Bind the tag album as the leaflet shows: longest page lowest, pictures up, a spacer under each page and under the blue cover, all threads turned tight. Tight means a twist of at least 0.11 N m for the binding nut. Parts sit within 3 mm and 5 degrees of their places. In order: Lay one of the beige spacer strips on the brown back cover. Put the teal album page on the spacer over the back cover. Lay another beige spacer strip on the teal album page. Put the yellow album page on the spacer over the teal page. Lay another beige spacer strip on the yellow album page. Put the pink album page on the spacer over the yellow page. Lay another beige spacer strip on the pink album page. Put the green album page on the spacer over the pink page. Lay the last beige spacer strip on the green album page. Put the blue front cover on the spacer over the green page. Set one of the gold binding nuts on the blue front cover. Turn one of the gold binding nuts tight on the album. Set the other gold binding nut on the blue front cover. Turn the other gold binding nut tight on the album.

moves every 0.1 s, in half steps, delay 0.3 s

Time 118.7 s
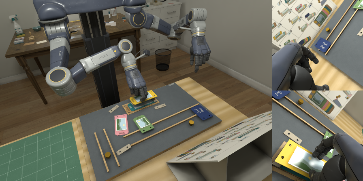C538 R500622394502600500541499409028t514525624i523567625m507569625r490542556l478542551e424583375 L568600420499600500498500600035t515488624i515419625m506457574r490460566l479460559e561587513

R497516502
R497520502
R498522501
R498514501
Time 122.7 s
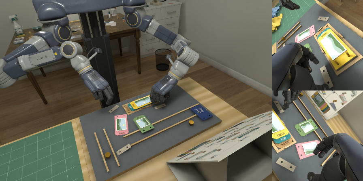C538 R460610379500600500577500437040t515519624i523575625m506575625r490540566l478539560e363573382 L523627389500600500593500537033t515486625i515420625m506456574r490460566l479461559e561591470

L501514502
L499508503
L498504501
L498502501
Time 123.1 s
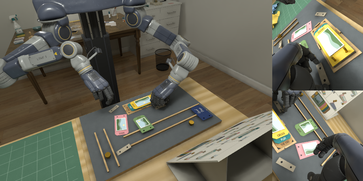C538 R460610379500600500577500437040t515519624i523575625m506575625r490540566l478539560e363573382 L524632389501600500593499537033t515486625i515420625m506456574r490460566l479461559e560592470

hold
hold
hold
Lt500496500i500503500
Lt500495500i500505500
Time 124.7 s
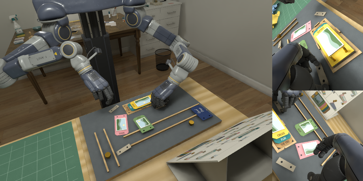C538 R460610379500600500577500437040t515519624i523575625m506575625r490540566l478539560e363573382 L523633389500600500593500537030t515486625i514425626m506457574r490460566l479461559e560593470

Lt500495499i501508498r500500499
Lt501490499i502512497m500500497r500500497l500499498
Lt501488498i502514496l501500497
Lm500500497r500500497l501499497
Lm500500497r500500497l501499497
Lm500500497r500500497
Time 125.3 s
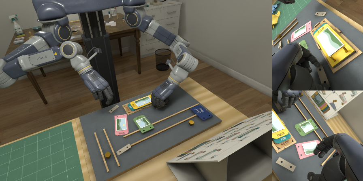C538 R460610379500600500577500437040t515519624i523575625m506575625r490540566l478539560e363573382 L523633389500600500593500537026t515484624i515429626m506456573r490460565l479461559e560593470

Lm500500497r500500497l500500498
Lm500500497r500500497l500500498
L502500503
L502488503m500500497r500499498l500499498
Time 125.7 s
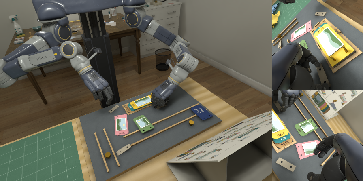C538 R460610379500600500577500437040t515519624i523575625m506575625r490540566l478539560e363573382 L523633389500600500593500537026t515484624i515429626m506456569r490460561l479460555e560593470

L500474504500498500500
L499464505500482500500
L495462507500464500500m500499498r500499499l500499499
L494468510500450500500e507502535
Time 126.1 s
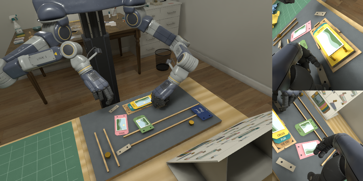C538 R460610379500600500577500437040t515519624i523575625m506575625r490540566l478539560e363573382 L524632389500600500593499537027t515485624i515430625m506456566r490460558l479460553e560592470

L494474510500444500500e504506539
L494480513500442500500r499499499e500510537
R501500502 L492484514500440500500e497512534
L492488514500440500500
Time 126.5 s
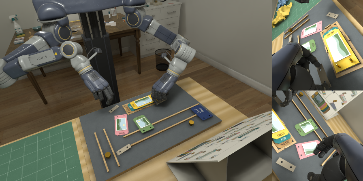C538 R460610379500600500577500437040t515519624i523575625m506575625r490540566l478539560e363573382 L523625390500600500582500558027t515485624i515430625m506455563r490459557l478458551e561592475

L490490515500440500500
L489494518500438500500
L490496519500438500500
L490496519500440500500
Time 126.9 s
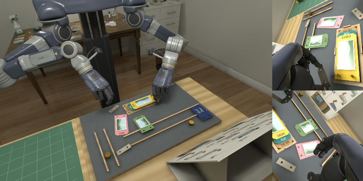C538 R461610379500600500577500437040t515519624i523575625m506575625r490540566l478539560e363573382 L522621393500600500548500588027t515485624i515430625m506455563r490458556l478458551e561595483

L488498519500440500500
L487502521502440499500e484518472
L488504523502442499500e483516466
L487506521499452498500e481516474
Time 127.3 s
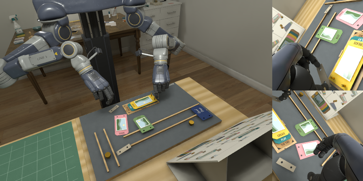C538 R461610379500600500577500437040t515519624i523575625m506575625r490540566l478539560e363573382 L520620397500600500504500600027t515485624i515430625m506455563r490458556l478458551e557600485

L487512521500468500500e483516487
L493510516502484499500
L497504506
hold
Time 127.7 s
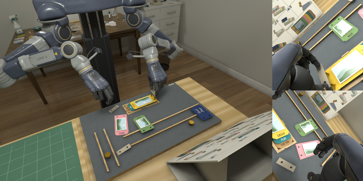C538 R461610379500600500577500437040t515519624i523575625m506575625r490540566l478539560e363573382 L517621401500600500463500593027t515485624i515430625m506455563r490458556l478458551e553604480

hold
hold
hold
L504502500494500510500
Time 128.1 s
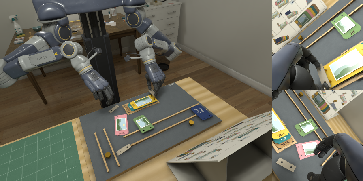C538 R461610379500600500577500437040t515519624i523575625m506575625r490540566l478539560e363573382 L516622403500600500456500590027t515485624i515430625m506455563r490458556l478458551e552606479

L507504496492502518500
L506506499494502513500
L501506502
L498508501
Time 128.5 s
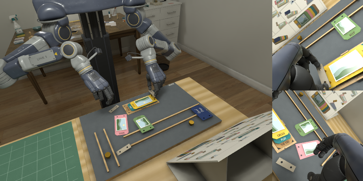C538 R461610379500600500577500437040t515519624i523575625m506575625r490540566l478539560e363573382 L516622402497600499457499590027t515485624i515430625m506455563r490458556l478458551e551606481

L498510501
L501512502
L501514502
L499518503
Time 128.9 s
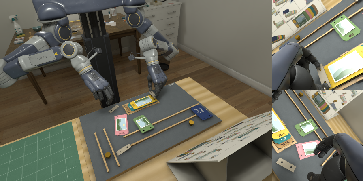C538 R461610379500600500577500437040t515519624i523575625m506575625r490540566l478539560e363573382 L517624402491600497457499590027t515485624i515430625m506455563r490458556l478458551e550608486

L499520503
hold
hold
L498500501
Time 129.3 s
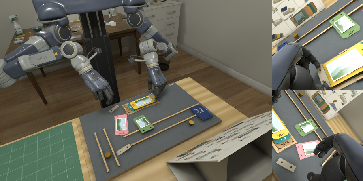C538 R461610379500600500577500437040t515519624i523575625m506575625r490540566l478539560e363573382 L517628402491600496457500590027t515485624i515430625m506455563r490458556l478458551e548610488

hold
R500500500500496500500t500495500i500505500m500505500 Li501512497r500499500
R511508491500484500500t500494500 L501500502t500492499i500507498m500500502r500500501l500501501
R525518479500472500500m500504500 Lt500498500i500497500m500502507r500501503l501501502
R531524473500458500500 Lt500503500i500490500m500501507r500502508l501502507
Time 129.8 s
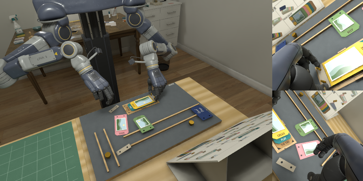C538 R461610379500600500578500437041t515519624i523575625m506575625r490540566l478539560e363573382 L516629402491600496457499590027t515485624i515430625m506455563r490458556l478458551e548610489

R534526471500448500500e511494491 L501498502i500488500m500500506r500501505
R534526471499446498500e518494487 L499494503t500504500i500490500m500499506
R531526470499446498500 L499492503i500497500m500500504r500500502l500500502
R534528471499444498500 L498482501
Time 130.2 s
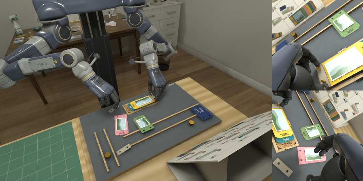C538 R466615374500600501591501459051t515514624i523580625m507580625r490540566l478539560e364574381 L517629402491600496457500590030t515485624i515424625m506457569r490459562l479460556e548610489

R536530470499446498500 L504472502r500500502
R527530475499462498500 L525466511500504500500r500500502e522482506
R521526484497480499500 L551462521500508500500e527474531
R510514494497492499500 L573458530501514497500t500499500e526470550
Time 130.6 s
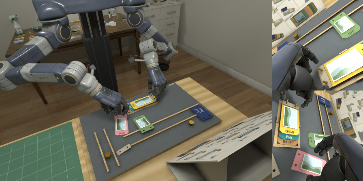C538 R474621367500600501600500499051t515513624i523580625m507580625r490540566l478539560e370574378 L517626402491600496457500590036t515488624i515418625m506457574r490460564l478460559e548610488

R503504501 L582458534501520495500e525466559
R498500501500500500500 L587460535501524495500e523462560
L588458533501526495500
R498498501 L588458533501526495500
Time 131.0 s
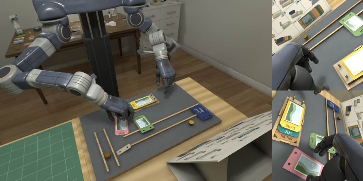C538 R478626364500600500599500513051t515513624i523580625m507580625r490540566l478539560e377577376 L529618406493600498465500594036t515488624i515418625m506457574r490460566l478460559e553605493

L586460534500526496500
L584460535500524496500
L581460532500520496500e514462524
L569466527501516497500
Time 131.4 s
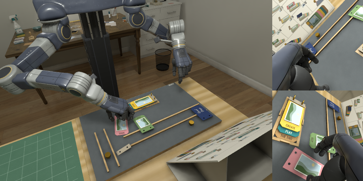C538 R478626363500600500599500513051t515513624i523580625m507580625r490540566l478539560e377577376 L549609413497600500483500599035t515488624i515418625m506457574r490460566l478460559e557597506

L554474522501510497500
L528486512
L506494503
hold
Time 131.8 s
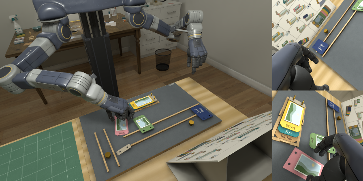C538 R478626364500600500599500513051t515513624i523580625m507580625r490540566l478539560e377577376 L564602419499600500496500600035t515488624i515418625m506457574r490460566l478460559e560589512

hold
hold
hold
L498500501
hold
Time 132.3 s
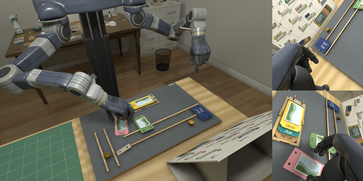C538 R478626364500600500599500513051t515513624i523580625m507580625r490540566l478539560e377577376 L568600420500600500498500600035t515488624i515418625m506457574r490460566l478460559e560588512

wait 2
R498510501
R497520499
R497524499
R497522499499500498500
R498518501
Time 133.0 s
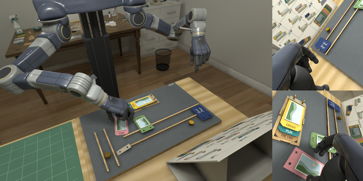C538 R478627364500600500599500513051t515513624i523580625m507580625r490540566l478539560e377578376 L568600420500600500498500600035t515488624i515418625m506457574r490460566l478460559e560588512

R498512501
R498508501
R498506501e502494496
Re502494496
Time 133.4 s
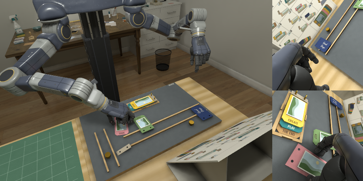C538 R477632363500600500599500513051t515513624i523580625m507580625r490540566l478539560e377581377 L568600420500600500498500600035t515488624i515418625m506457574r490460566l478460559e560588512

hold
hold
hold
Rt500506500i500496500m500495500
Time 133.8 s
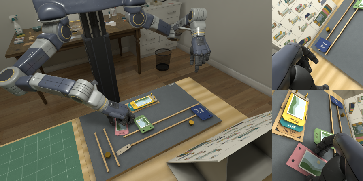C538 R477633363500600500599500513051t515513624i523580625m507580625r490540566l478539560e377580377 L568600420500600500498500600035t515488624i515418625m506457574r490460566l478460559e560588512

hold
Ri500496500
Rt500505500i500496500m500495500
Rt500504500i500496500m500495500
R498502501t500504500i500496500m500495500
Rt500502500i501500500m500498499
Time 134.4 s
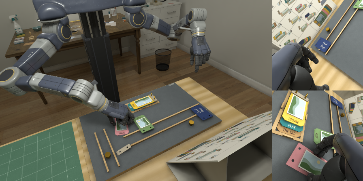C538 R477633363500600500599500513044t515517624i523576625m507577625r490540566l478539560e377580377 L568600420500600500498500600035t515488624i515418625m506457574r490460566l478460559e560588512

Rt501508499i500498500m499496499r500501498l501501499
Rt501513498i499495499m499493498r500500497l501500497
Rt501515497i499494499r500500497l501500497
Rr500500497l501500497
Rr500500497l501500497
Rr500500497
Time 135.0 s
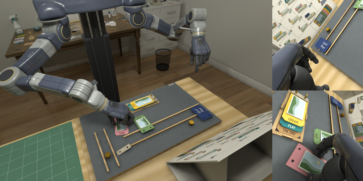C538 R478633363501600500599499513041t514518624i523574625m506576625r490540564l479539558e377580377 L568600420500600500498500600035t515488624i515418625m506457574r490460566l478460559e560588512

Rr500500497l500500498
hold
R498494501r500501497l500501498
R498480501
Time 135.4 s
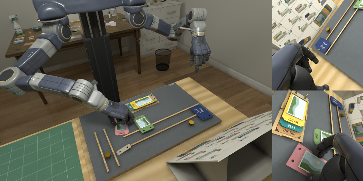C538 R478633363501600500599499513041t514519624i523574625m506576625r490540560l479539554e377580377 L568600420500600500498500600035t515488624i515418625m506457574r490460566l478460559e560588512

R505462509500508500500
R511446519500522500500r500501499l500501499
R521446532498536501500
R532462544499550503500
R539480552501556502500r499501499l500501499 L498500501
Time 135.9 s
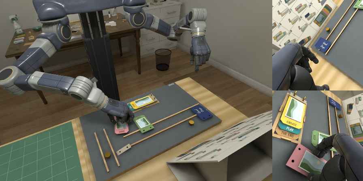C538 R478630363500600500599500513041t514519624i523574625m506576626r490541557l479540552e377579376 L568601420500600500498500600035t515488624i515418625m506457574r490460566l478460559e560588512

R542492552500558500500
R541496551499560498500
R538498550501560497500e585514488
R537498548502560499500
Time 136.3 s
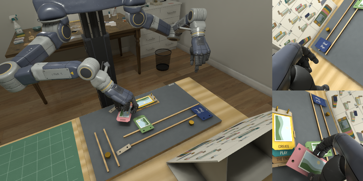C538 R485620372499600499597501477041t514519624i523574625m506576626r490542556l478541551e381573373 L568600420500600500498500600035t515488624i515418625m506457574r490460566l478460559e560588512

R540500549500558500500
R542500552500556500500
R544502556500554500500e626510522
R538506550500544500500e607506526
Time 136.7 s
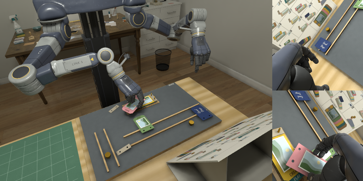C538 R493620383500600500578500437041t514519624i523574625m506576626r490542556l478542551e400575370 L568601420500600500498500600035t515488624i515418625m506457574r490460566l478460559e560588512

R526512538500526500500
R513510523500510500500
R502504508
R498500501500500500500
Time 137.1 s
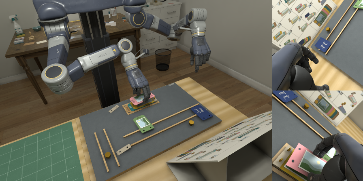C538 R503621394500600500548500412041t514519624i523574625m506576626r490542556l478542551e425578374 L569601420500600500498500600035t515488624i515418625m506457574r490460566l478460559e560588512

hold
hold
R499502503498502501500
R499504503497504499500
